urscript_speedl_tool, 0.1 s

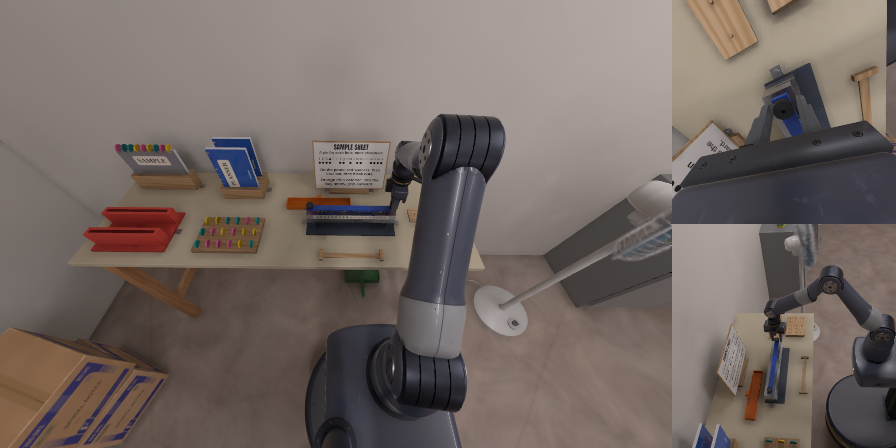R 214 615 567, 0 100 0, -16 0 -99, 37. Base. Head 0 52. Camera 723, 0 79 62, 100 0 0

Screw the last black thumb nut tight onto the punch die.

speedl(in_tool([-0.001, 0.003, 0.001, -0.01, 0.01, -2.04]), a=5)
rq_move(170)
set_base([0.000, 0.000, 0.00])
set_head([0.00, 0.00])
